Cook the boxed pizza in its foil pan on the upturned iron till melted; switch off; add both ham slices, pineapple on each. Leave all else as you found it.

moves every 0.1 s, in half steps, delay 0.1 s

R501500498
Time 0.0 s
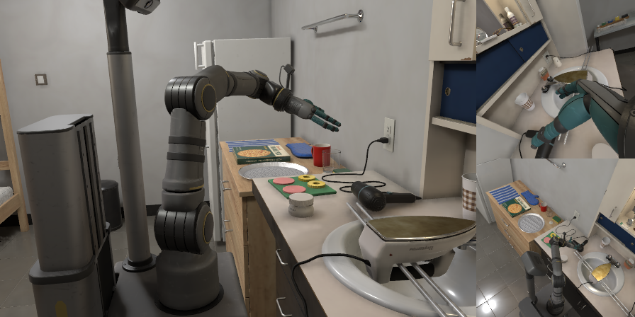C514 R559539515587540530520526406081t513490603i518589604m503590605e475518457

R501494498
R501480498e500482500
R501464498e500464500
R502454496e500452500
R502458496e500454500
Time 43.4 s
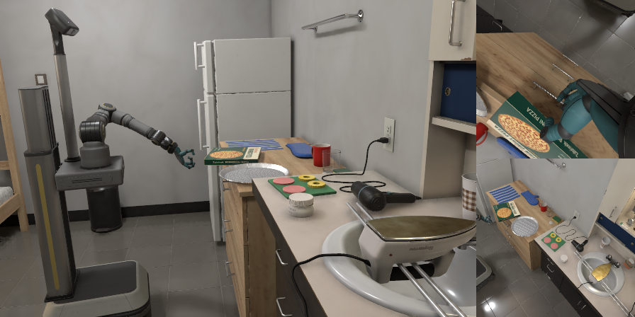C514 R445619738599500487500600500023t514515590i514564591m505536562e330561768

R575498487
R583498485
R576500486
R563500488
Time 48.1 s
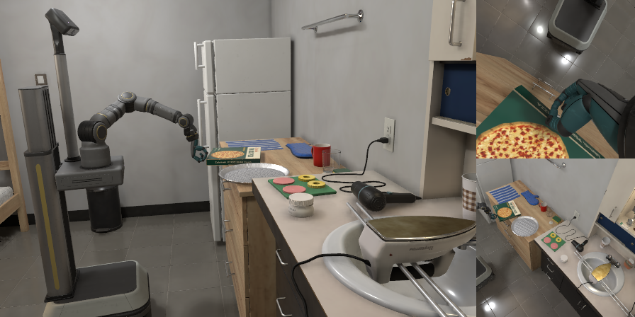C514 R458619736583555489445583507000t515532589i517540589m505536560e362547755

R485494499497498471500t498482502i497522502
R492502498497496462500i497519502m500500502
R497506496496496457500t499492501
R498506495495496454500t500497500
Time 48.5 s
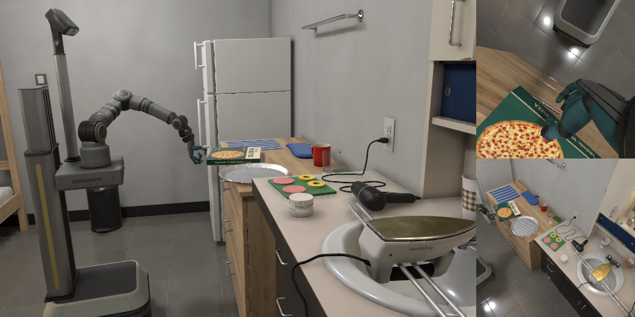C514 R456618736590543490458590506021t513516590i514562591m505536562e356544757

R498506495496496452500i500501500e484470487
R495510493495498454500
R494512490493500458500
R495510488493500462500
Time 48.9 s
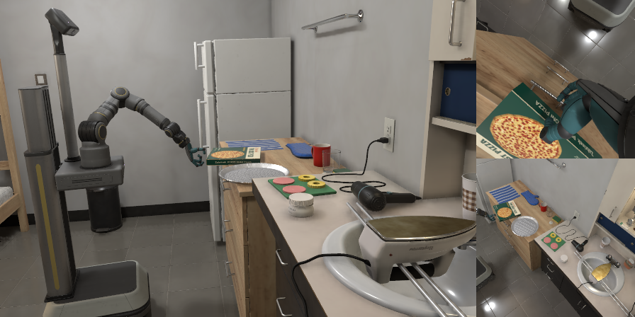C514 R457618736598520492481598504023t514514591i513564591m505536563e352540756

R500504491494498465500
R504496497497498471500
hold
hold
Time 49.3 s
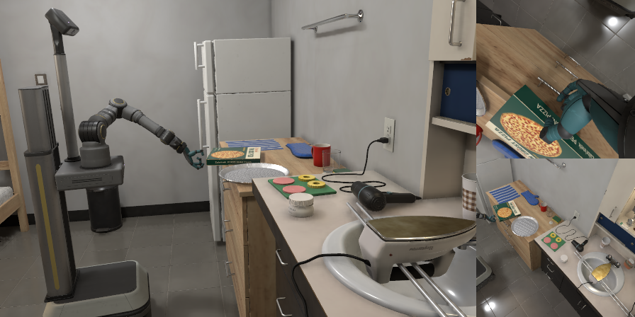C514 R456619735600503491497600500023t514514590i513564591m505536563e345555765

hold
hold
R501500498
hold
hold
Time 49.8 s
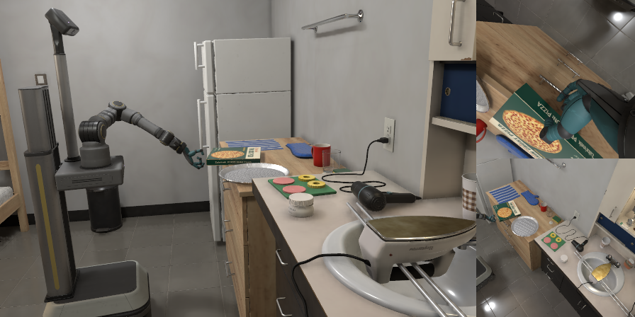C514 R456619735600500492500600500023t514514590i513564591m505536563e343559766

R515500497
R527500496
R539500496
R541500495
R531500496
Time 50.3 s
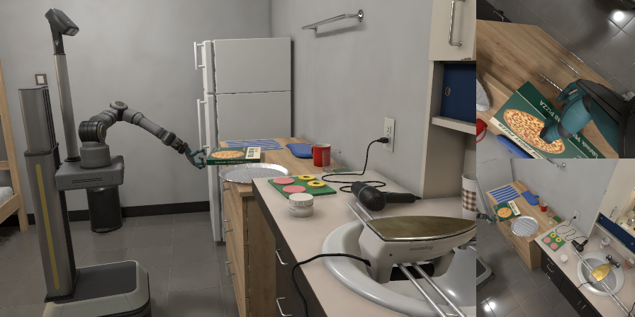C514 R459619735600500491500600500023t514514590i513564591m505536563e346559766

hold
hold
Rt500502500i500497500
Rt500505500i500495500
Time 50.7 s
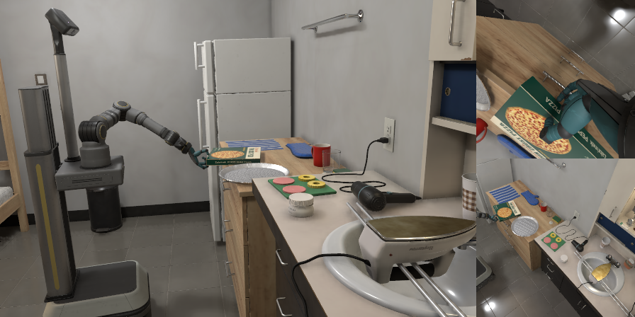C514 R463619735600500491500600500023t514514590i513564591m505536563e350559765

hold
Ri500495500
R501498498i500501500
Rt500500499i501497499
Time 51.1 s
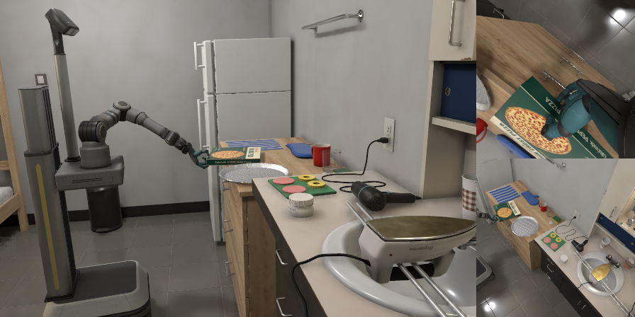C514 R463619735600500492500600500017t514519591i514561592m505536563e350559765

Rt501507498i502490496m500500498
Rt501514495i503483492m500500497
Rt501515495i503483492
Rt502517494i503481492m500500497
Rm500500497
Rt502517493i504481491
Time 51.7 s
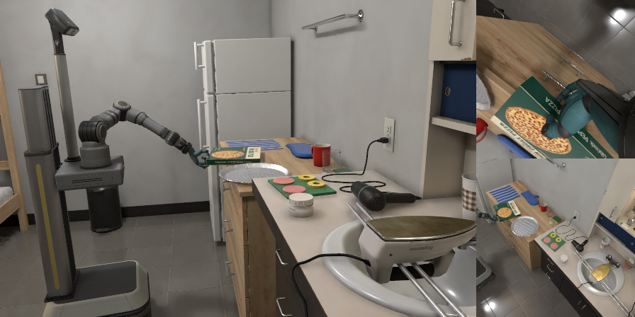C514 R463619735600500491500600500016t514519590i514559591m505536559e350559765

Rm500500497
hold
hold
R497502496498500508500m500500498
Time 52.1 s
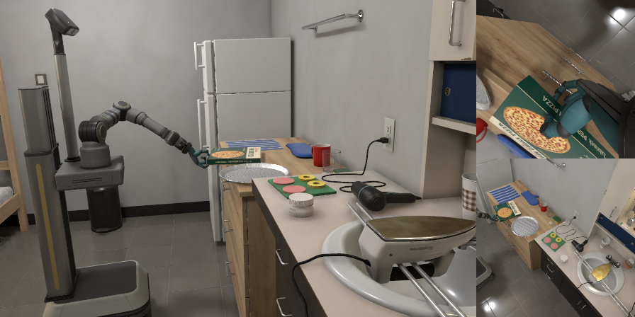C514 R463619735600500492500600501016t516519591i522558592m505536556e350559765

R497502496499500515500
R496502498500500525500
R496498498500500530500t500518492i495482489m500501498
R497496501501498532500e554382411
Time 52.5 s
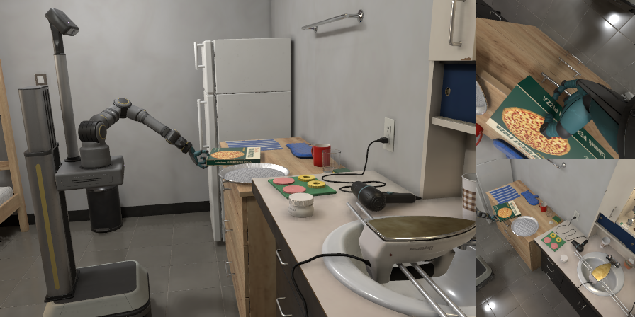C514 R463619735599506491494600501016t516519591i523558593m505536554e352553762

R498492504501498532500
R500490504503498533500t504518493
R498492499502498535500t504520492i504481490
R496496498501500537500
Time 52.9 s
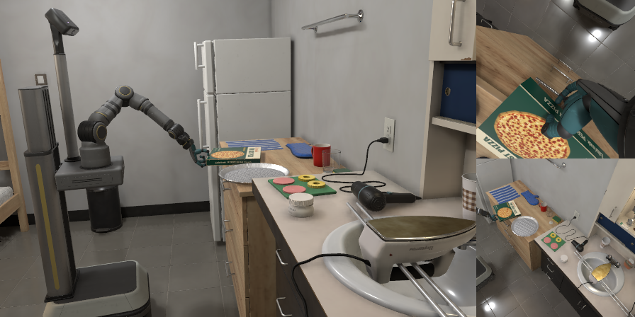C514 R462619735597522492478598502015t514520591i514558592m505537553e359538751

R496498495501500537500
R496498495501502537500
R494498494501502537500
R496498495502500535500t503519493i504480487
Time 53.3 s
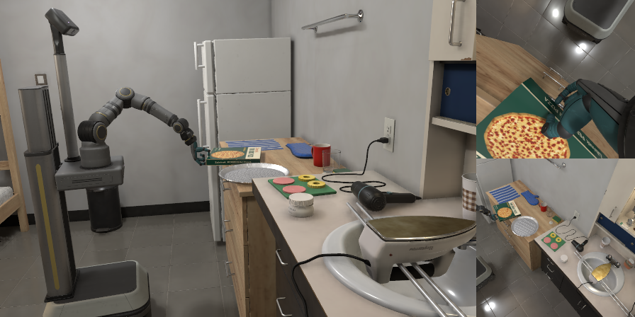C514 R461619735592539493461592503016t514520590i514558594m505537553e360541753

R496498495502500530500
R497498496502500522500
R499500497
R501500498501500507500i500480487
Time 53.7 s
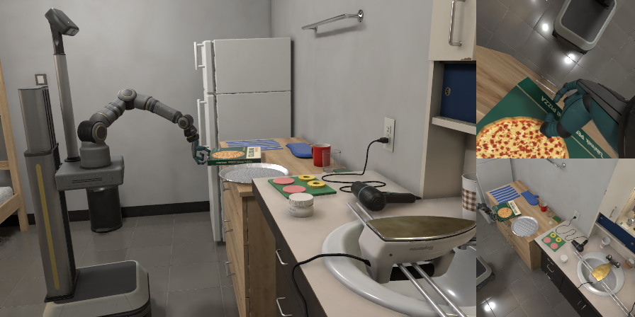C514 R460619735584554493446584503015t516520590i518557593m505537553e364543752

hold
hold
hold
Rt504520491i503481489
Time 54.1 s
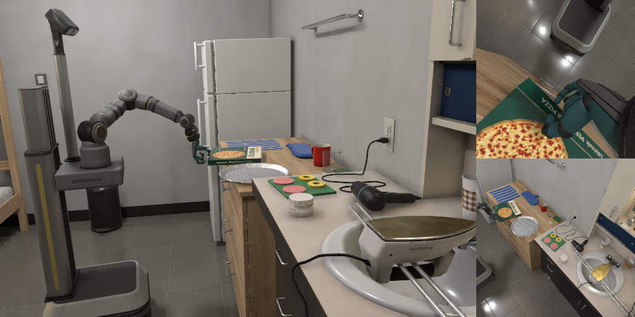C514 R460619735582556493444583504015t514520591i515557592m505537553e364543752

Rt503516494i502485492
Rt501506498i501495498
Rt500499500i501500500
Rt500498500i500501500
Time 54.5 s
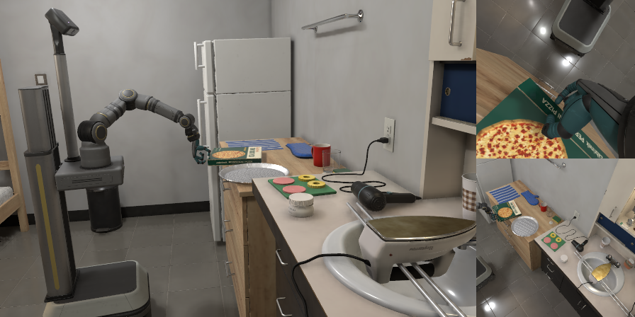C514 R460619735582556493444583503015t513519591i514557592m505537553e364543752

Rt500497500i500503500
Rt500497500i500504500
Rt499494501i499507500m500500502
Rt498492500i498507499m500499505
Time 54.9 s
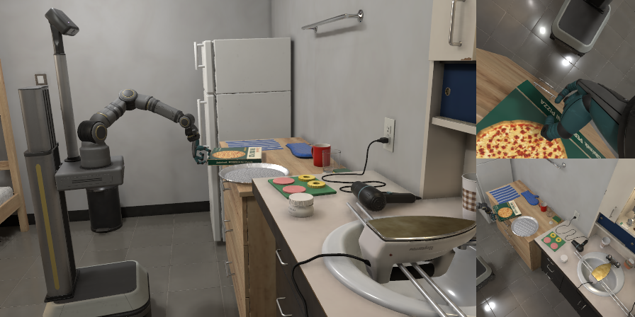C514 R460619735582556493444583504019t514517591i515559592m505537553e364543752

Rt498493499m500500505
R501500498t500499499m500500505
R498498499t501502499m500500505
R489494499
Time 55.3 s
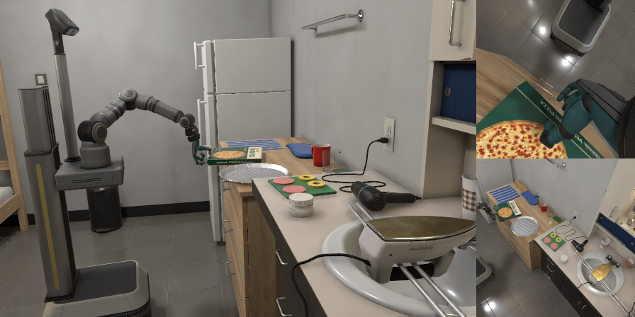C514 R460619735582556493444583504029t512510591i513566592m505537558e364543752

R477488501m500500503
R470484502
R467482503
R475488500
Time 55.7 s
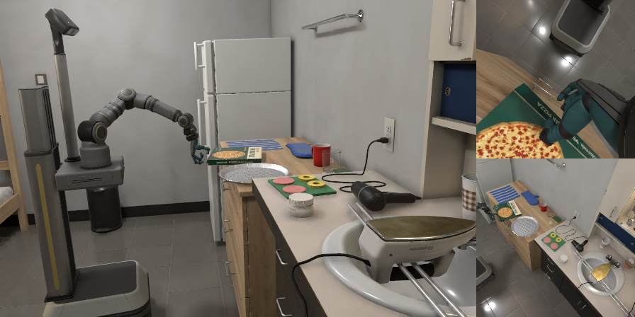C514 R458618735582556493444583504026t513512590i513566591m505537562e362542752

hold
hold
hold
hold
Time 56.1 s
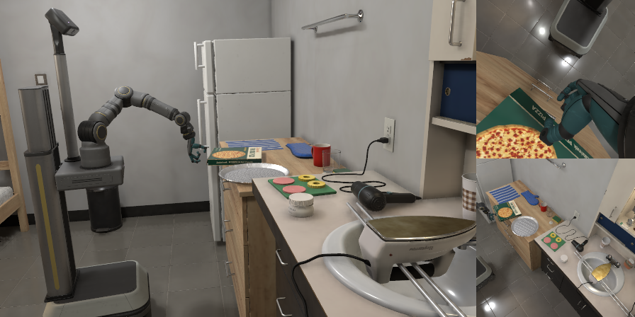C514 R455616735582556493444583504026t513512590i513566591m505537562e359540752

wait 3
Rt500499503i500503504m500500504
Rt501494510i501510511m499501518
Rt501485513i502518512m498518535
Rt499480510i503519508m498546538
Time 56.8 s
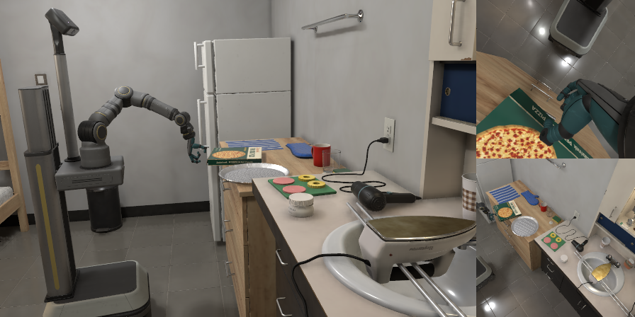C514 R455616735582556493444583504030t513511594i513570596m505536568e359540752

Rt500483504i504512503m499546526
Rt499491500m500536509
Rt500496499i502501500m500518500
hold
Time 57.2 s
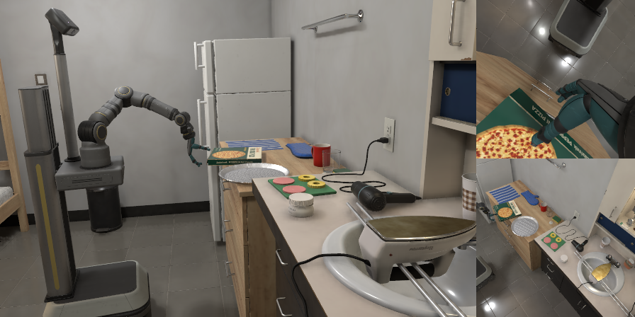C514 R455616735582556493444583504081t513491604i517589604m503581606e359540752

hold
hold
R498500490501494494500t500507501i500497501m500498500
R493500478502490488500t500513501i500492501m500492500
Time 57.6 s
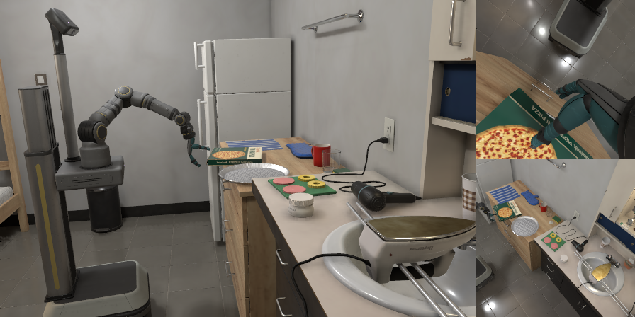C514 R455616735582556493444583504081t513489603i518589604m503590605e359540752

R487502464505482478500t499515501i500489501m500488500
R483504450504476471500t499506500i500487500m500488500
R481506442505470464500t500505500i500496500m500494500
R477506436504468463500t500503500i500495500m500495500
